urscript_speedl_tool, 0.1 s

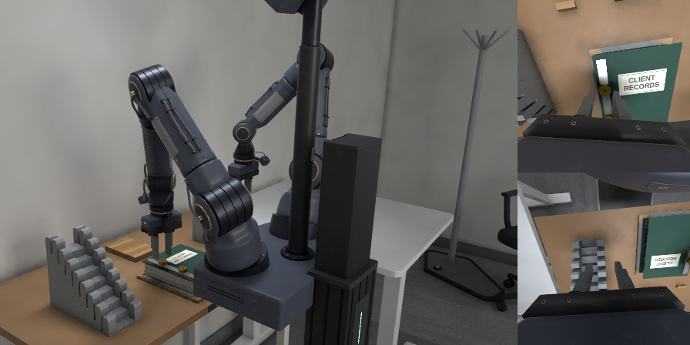R -32 535 1596, 0 100 0, -57 0 -82, 40. L -261 644 1388, 0 100 0, 73 0 68, 32. Base. Camera 746, 1 27 96, 100 -4 0

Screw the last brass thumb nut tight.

speedl(in_tool([0.000, 0.000, 0.000, 0.00, 0.00, 0.00]), a=5) # right
rq_move(163) # right
speedl(in_tool([-0.079, -0.097, -0.126, 0.00, 0.00, -0.83]), a=5) # left
rq_move(115) # left
set_base([0.000, 0.000, 0.00])
